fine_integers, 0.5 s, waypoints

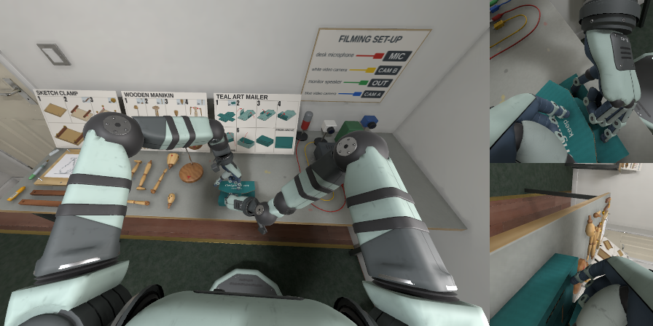R 435 57 50, 71 6 -71, -7 100 2, 54, tips 12 -8 102, 13 81 106, 5 36 63, -8 34 56. L 462 92 100, -35 37 -86, -13 89 44, 60, tips 13 10 103, 13 -88 104, 5 -37 62, -8 -34 56. Base. Camera 130 4 665, 63 3 -78, 5 -100 0
43461,5730,4987,-699,23538,532,5388,1222,-772,10216,1302,8118,10572,531,3634,6264,-837,3398,5557,46163,9181,10029,3003,-27352,-6081,5997,1295,1013,10339,1264,-8810,10411,538,-3677,6210,-809,-3365,5575,0,0,0

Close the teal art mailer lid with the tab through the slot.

43323,5670,4567,-781,23603,471,5152,1680,-706,10307,1602,7978,10596,532,3629,6267,-813,3404,5601,46093,9084,9159,1622,-27128,-6215,6013,1327,956,10352,1265,-8910,10411,539,-3678,6205,-808,-3366,5585,6,-2,0
